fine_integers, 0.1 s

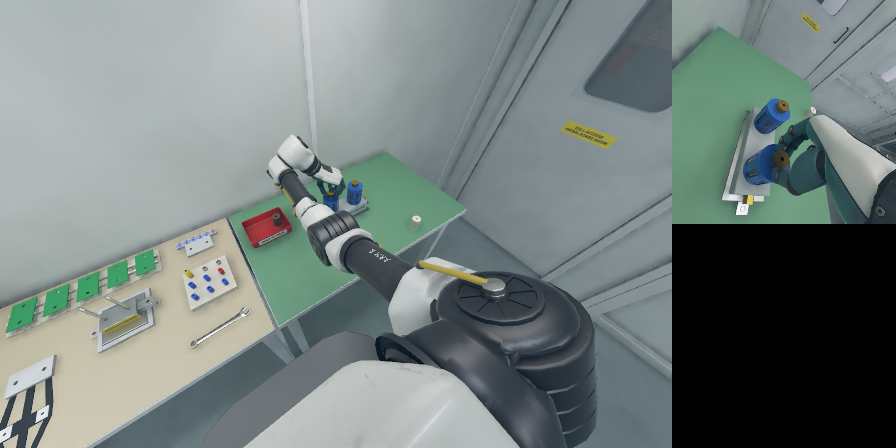R 572 -371 147, 0 0 -100, -34 -94 0, 19, tips 14 30 124, 24 64 125, 6 64 125, -10 40 64, -21 39 58. Base. Head -34 50. Camera 58 -46 701, 53 -36 -77, -56 -83 0
57156,-37123,14735,30940,-5392,46,1939,1376,2974,12394,2384,6399,12491,631,6427,12478,-979,4030,6396,-2111,3940,5783,0,0,0,-5971,8736

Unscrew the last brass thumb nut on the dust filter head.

57048,-37194,14840,31398,-1172,33,361,1876,5974,11194,2184,4999,11991,537,4943,11789,-979,4030,6096,-2051,3940,5589,0,3,-1,-5968,8736
